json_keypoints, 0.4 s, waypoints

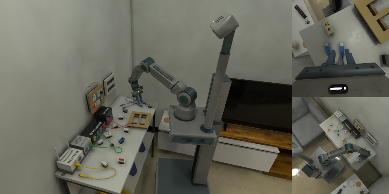R 436 -346 44, -34 23 -91, 53 84 2, 32. Camera 262 1116 961, 7 -86 -51, -100 -9 1
{"arm": {"points": [476.3, -373.3, 153.9, 421.9, -367.4, 44.0, 449.6, -323.6, 44.9]}}

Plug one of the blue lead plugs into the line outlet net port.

{"arm": {"points": [477.0, -365.8, 124.5, 424.2, -357.4, 14.7, 448.7, -318.7, 15.4]}}
